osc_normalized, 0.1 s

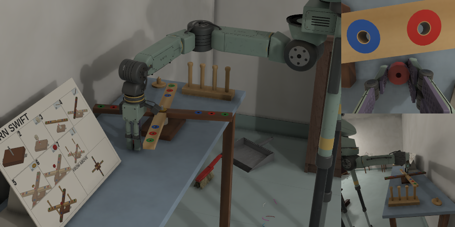R 676 352 21, 0 0 -100, -10 99 0, 31. Base. Camera -57 1765 898, 36 -82 -44, -92 -39 -1

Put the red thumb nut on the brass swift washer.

[0.000, -0.001, 0.036, 0.000, 0.000, 0.000, 0.99, 0.000, 0.000, 0.000]
